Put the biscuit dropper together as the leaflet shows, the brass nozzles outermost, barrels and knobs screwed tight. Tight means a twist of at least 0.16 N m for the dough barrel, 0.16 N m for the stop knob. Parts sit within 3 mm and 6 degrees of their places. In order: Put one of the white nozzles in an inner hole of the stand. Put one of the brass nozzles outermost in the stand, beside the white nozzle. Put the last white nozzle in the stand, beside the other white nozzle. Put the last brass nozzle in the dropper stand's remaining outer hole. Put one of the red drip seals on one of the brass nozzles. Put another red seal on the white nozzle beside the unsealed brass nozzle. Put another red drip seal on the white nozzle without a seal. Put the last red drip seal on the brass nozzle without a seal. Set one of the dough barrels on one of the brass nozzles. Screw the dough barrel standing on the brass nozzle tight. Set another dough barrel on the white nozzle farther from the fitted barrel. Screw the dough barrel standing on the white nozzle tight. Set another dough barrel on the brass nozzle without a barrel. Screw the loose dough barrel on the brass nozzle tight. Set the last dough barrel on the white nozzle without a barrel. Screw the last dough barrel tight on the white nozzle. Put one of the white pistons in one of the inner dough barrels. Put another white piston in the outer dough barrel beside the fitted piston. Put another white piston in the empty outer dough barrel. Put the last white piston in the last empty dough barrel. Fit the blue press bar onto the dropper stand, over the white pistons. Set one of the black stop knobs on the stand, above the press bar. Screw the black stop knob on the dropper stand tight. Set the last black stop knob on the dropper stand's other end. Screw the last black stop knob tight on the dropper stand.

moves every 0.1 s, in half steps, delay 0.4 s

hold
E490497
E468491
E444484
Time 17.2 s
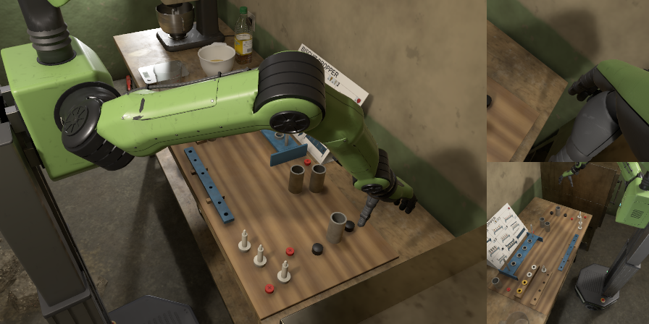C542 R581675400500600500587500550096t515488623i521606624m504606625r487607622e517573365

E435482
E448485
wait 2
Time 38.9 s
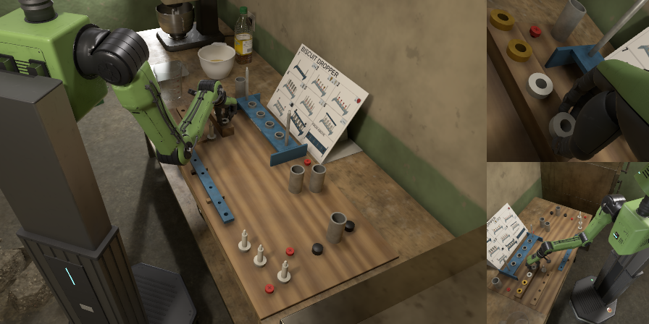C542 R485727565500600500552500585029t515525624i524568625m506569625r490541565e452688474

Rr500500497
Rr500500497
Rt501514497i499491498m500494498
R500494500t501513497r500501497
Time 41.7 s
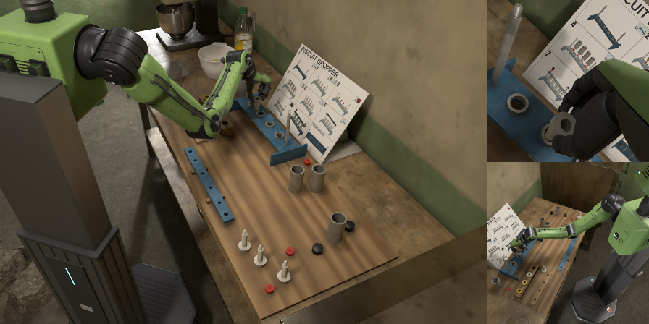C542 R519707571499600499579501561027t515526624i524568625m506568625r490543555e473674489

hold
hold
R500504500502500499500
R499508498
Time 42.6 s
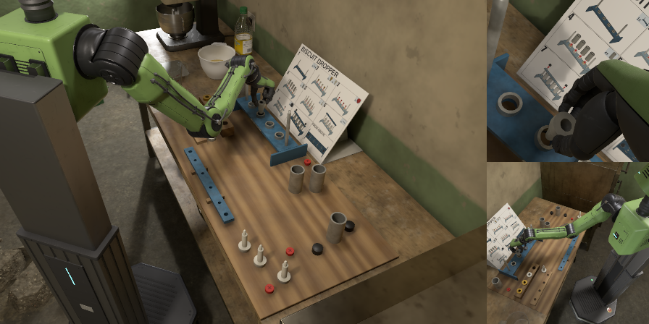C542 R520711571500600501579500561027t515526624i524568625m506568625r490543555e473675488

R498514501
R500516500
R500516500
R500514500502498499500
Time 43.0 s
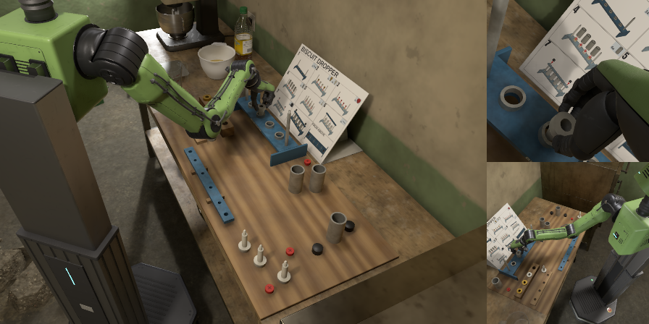C542 R521715571499600500579500561027t515526624i524568625m506568625r490543555e473675488

R499512498
hold
R500502500
hold
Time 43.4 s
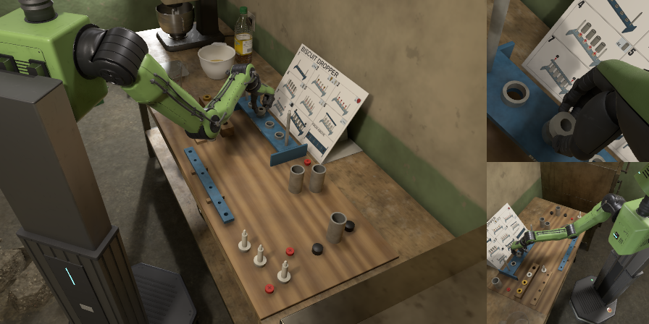C542 R521719571499600500578500562027t515526624i524568625m506568625r490543555e472676488

hold
Rt500511498i499494499m500496499
Rt500504500i500498500m500499500
Rt500499500i500501500m500501500
Rt500498500i500502500m500502500
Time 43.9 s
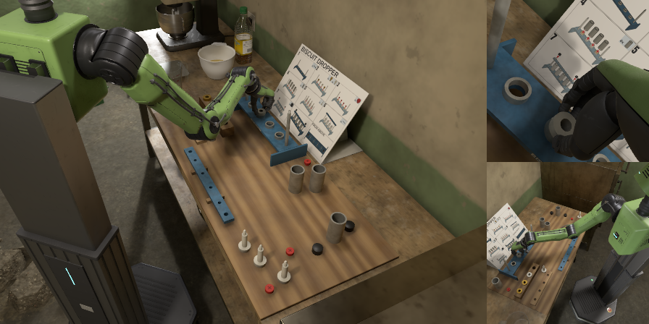C542 R521720571500600501578499563027t515526624i524567625m506568625r490543555e472676487

Rt500497500i500503500m500503500
Rt500496500i500504500m500504500
Rt500495500i500506500m500505500r500498505
Rm500504500r500497506
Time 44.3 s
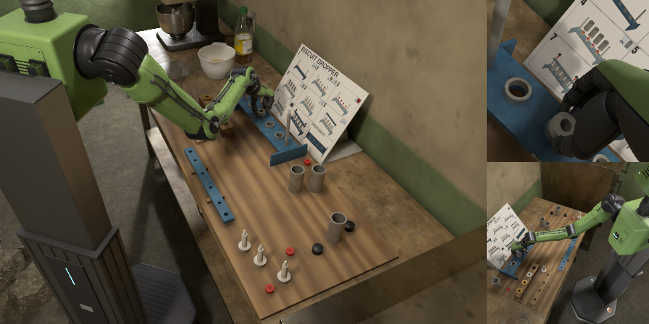C542 R521720571500600501578499563031t515523624i524569626m506569625r490543555e472676487

Rm500503500r500498507
Rr500500506
R499496498t500497500i500503500m500503500
R497480500498502501500t500496500m500503500
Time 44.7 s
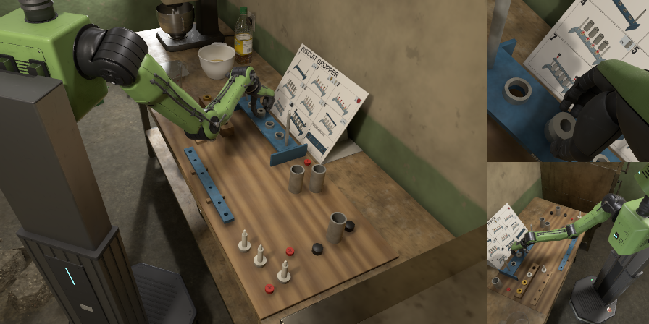C542 R521720571500600501578499563041t515519624i524575626m506575625r490541560e472676487

R492462499r500500501
R464458500500494500500
R432468501500484500500
R407480515500472500500
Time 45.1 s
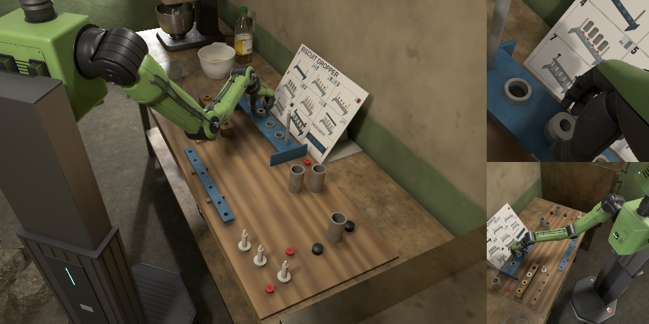C542 R520719571499600501578500562047t515516624i524578626m506578625r490541565e472676487

R395490532500464500500
R392500547500460500500
R397508556498460501500
R405514557498462501500
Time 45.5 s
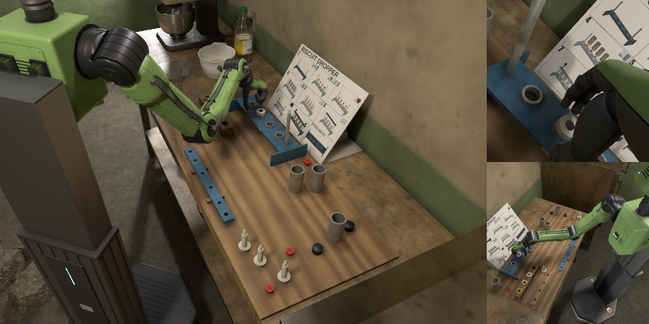C542 R508712572500600501571500571049t515514624i524579626m506579625r490540566e467679486

R414518555500466500500
R424524550500470500500
R436530545500476500500
R456540532501484502500
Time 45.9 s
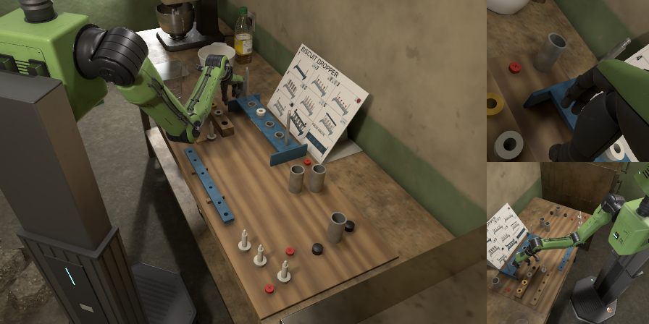C542 R489712581500600500550500586049t515514624i524579626m506579625r490540566e457681491

R474546518501492502500
R488542507
R497534502
R499522498
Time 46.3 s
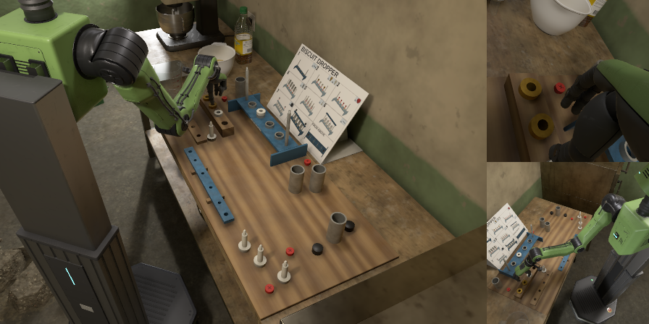C542 R473720592500600499531501595049t515514624i524579626m506579625r490540566e447679499

hold
hold
hold
hold
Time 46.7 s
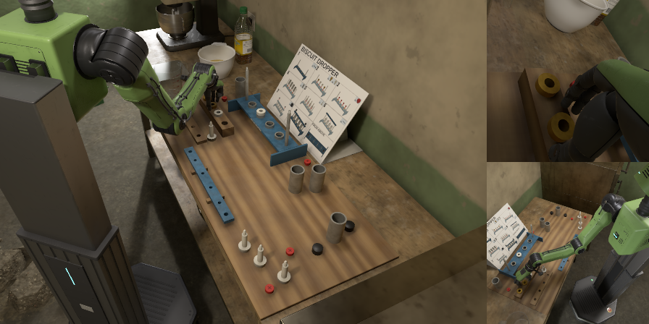C542 R472727593500600500530500595049t515514624i524579626m506579625r490540566e446679499

hold
Rt500509500i500491500m500492500
Rt500513500i500488500m500488500
Rt500505500i500498499m500495500
Rt501506499i499496499m500498499r500500499
Rt501512497i499493498m500496498r500500497
Rt502520495i499488498m500491497
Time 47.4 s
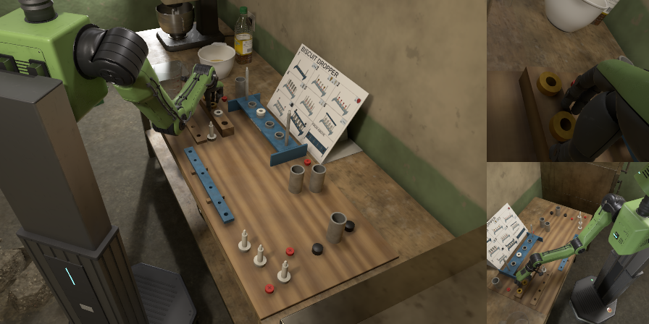C542 R472727593500600500530500595040t515519624i524574626m506574625r490540566e446680499

R501500502r500500497
Rm500492498r500500497
R500486500t501518495i498490498m500492498
R500462500r500500497
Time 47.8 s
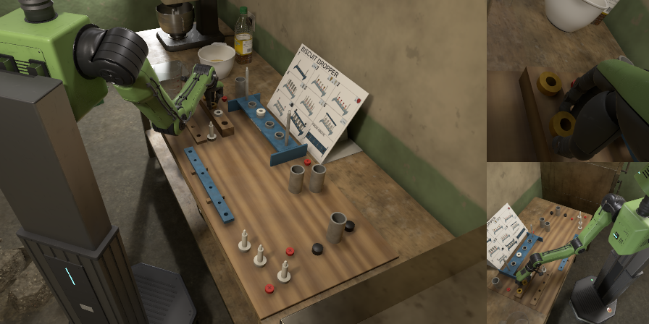C542 R472727593500600500530500595029t515525624i524569625m506570624r490540565e446680499

R503432500
R504408499t502516496i499491498r500501497
R516392498500504500500i499492498m500493498
R533384497500512500500t502515496r500501498
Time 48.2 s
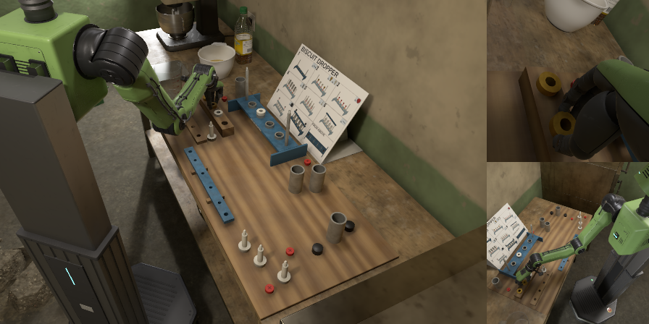C542 R472725593500600500530500595027t515526624i524568625m506569625r490540560e446679499

R555386495500518500500t502514496r500501499
R572396491500524500500t502513497i499493498m499494498r500501499
R591414489500530500500r500501499
R610440487499534498500
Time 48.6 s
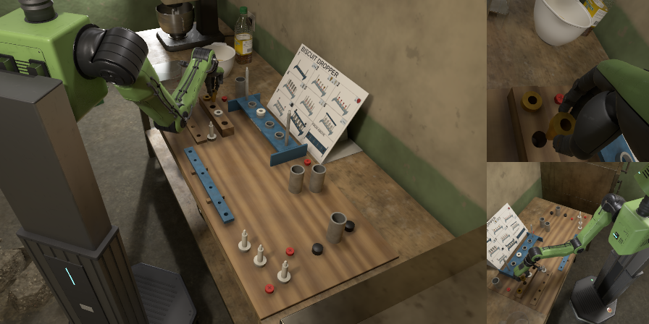C542 R474705593500600500532500595027t515526624i524568626m507569625r490541557e449677503

R611482486499534498500
R600532487500528500500
R575566489500520500500
R548580493500512500500
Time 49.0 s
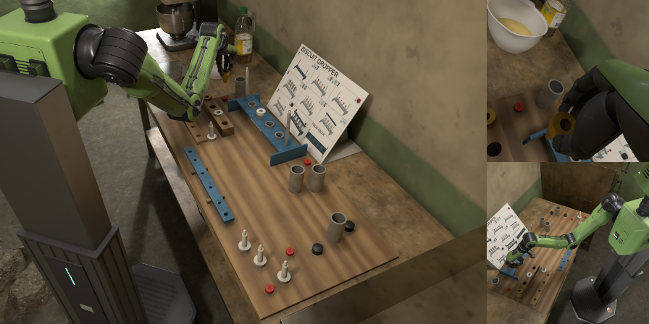C542 R488686591500600501547499588027t515526624i524568625m506569625r490543556e458671507

R525580496
R510572497
R505558496
R502546499
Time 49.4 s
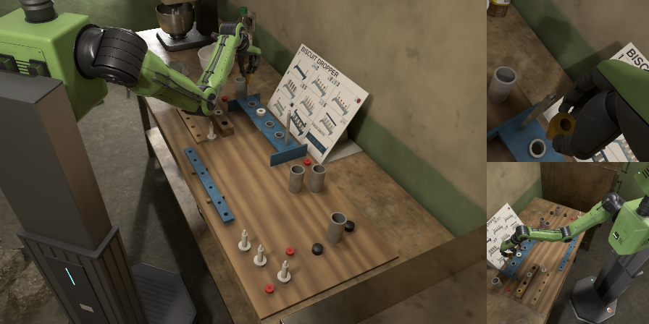C542 R510692589500600500565500576027t515526624i524568625m506569625r490543556e470667504

R502532499
hold
hold
hold
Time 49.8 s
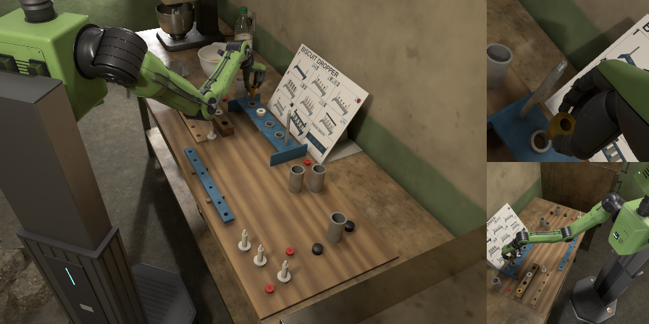C542 R513707588500600500566500575027t515526624i524568625m506569625r490543556e469669502

hold
R497504500
R496510501503502500500
R496516501
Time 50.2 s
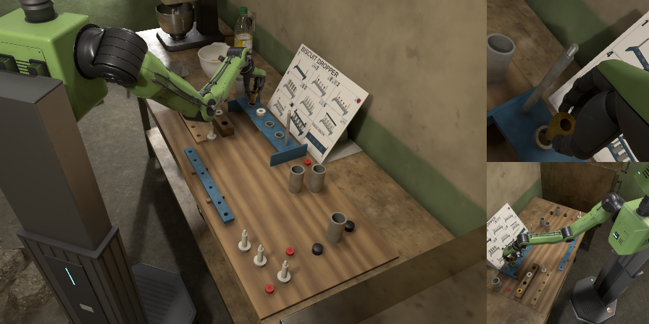C542 R513710588500600500566500575027t515526624i524568625m506569625r490543556e469670502

R497520500500500500500
R499522498
R500518500
R500514500500500500500
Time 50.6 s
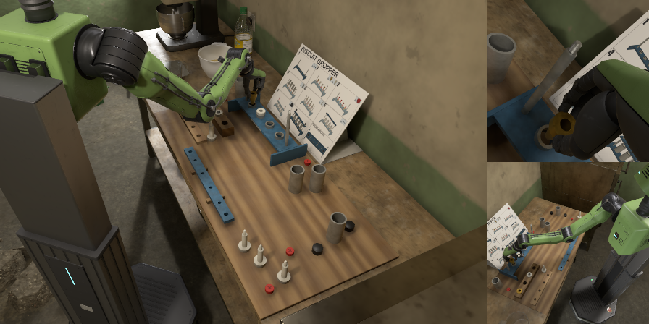C542 R513711588500600501566499575027t515526624i524568625m506569625r490543556e468670502

R498512501
R497514500500498500500
R499516498
R499514498t500513497
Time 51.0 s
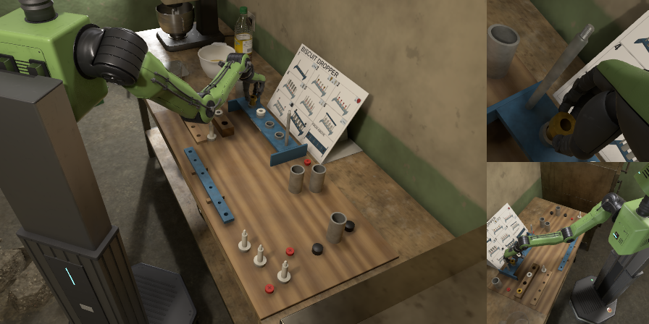C542 R513716588499600501566500575027t515526624i524568625m506569625r490543556e468670501

R500510500
R500506500
hold
hold
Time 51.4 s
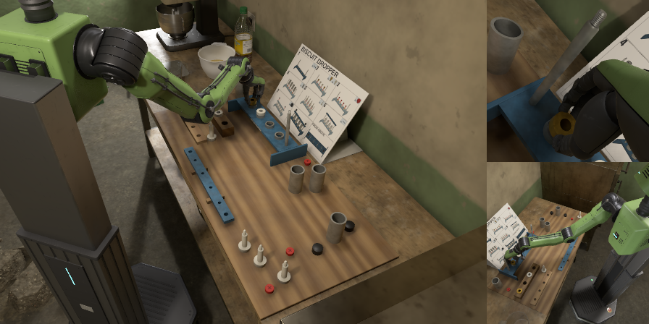C542 R512719588499600501565500576027t515526624i524568625m506569625r490543556e467671501

Rt501507498i499496499m500497499
Rt501500500i500499500m500499500
Rt500499500i500502500m500502500
Rt500498500i500503500m500503500
Rt500497500i500504500m500504500
Rt500493500i500506500m500506500r500499502
R500502500t500495500i500505500m500504500r500499505
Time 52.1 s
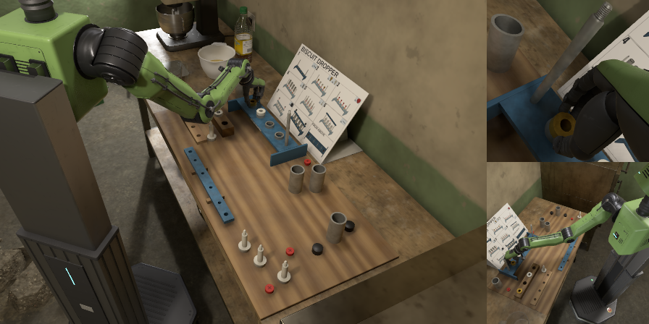C542 R512720588499600501565500576029t515524624i524568625m506569625r490543556e467671501

Rr500499506
Rr500499506
Rr500499505
R498486501t501496500i500503500m501504500r500499504
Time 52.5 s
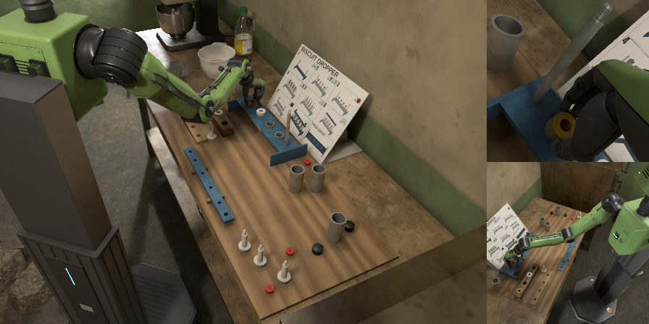C542 R512720588499600501565500576042t514518624i524575625m506576625r490542558e467671501

R497462500
R493438498
R484418492500500500500t500499500i500501500
R473404488
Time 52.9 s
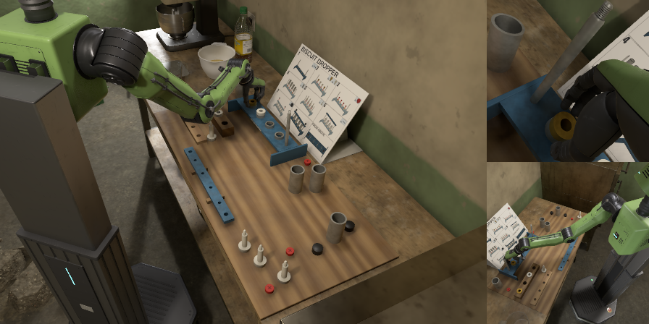C542 R512719588499600501565500576045t515517624i524577625m506577625r490541565e467671501

R465394485499496498500
R447400481499492498500
R424422478498486501500
R412474475498480501500
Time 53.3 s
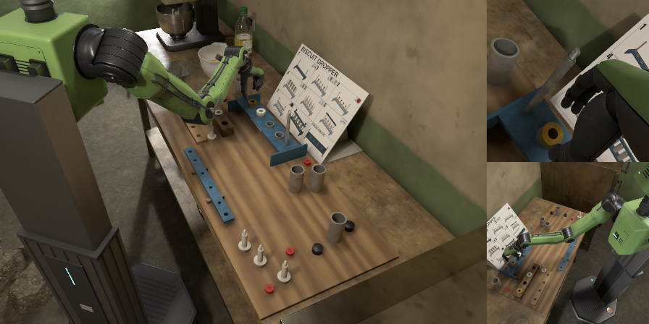C542 R510706587500600501566499576050t515514624i524579625m507580625r490540566e468671501

R413538480498476501500
R424586484498476501500
R440602489498480501500
R455602492498484501500
